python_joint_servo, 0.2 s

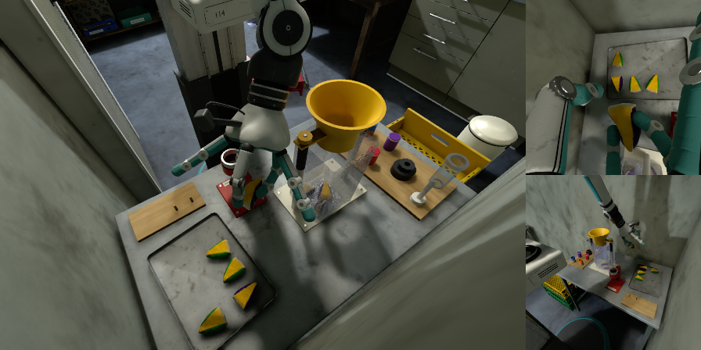R joints 14 32 115 99 -25 112, 601 -243 302, 32 -51 -80, -50 63 -60, 50, tips 0 -33 147, 113 -37 129, 20 27 147, -19 27 146, -113 -37 129. Torso joints 878. Camera 817 -334 673, -50 30 -81, 54 84 -3
arm.servo_j([0.246, 0.565, 2.005, 1.728, -0.435, 1.961])
arm.gripper.move(0.050)
arm.move_thumb(0.000, -0.033, 0.147)
arm.move_index(0.113, -0.037, 0.129)
arm.move_middle(0.020, 0.027, 0.147)
arm.move_ring(-0.019, 0.027, 0.146)
arm.move_little(-0.113, -0.037, 0.129)
torso.move(0.878)

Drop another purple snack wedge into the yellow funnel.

arm.servo_j([0.187, 0.446, 2.092, 1.789, -0.415, 1.870])
arm.gripper.move(0.048)
arm.move_middle(0.017, 0.026, 0.146)
arm.move_ring(-0.016, 0.026, 0.146)
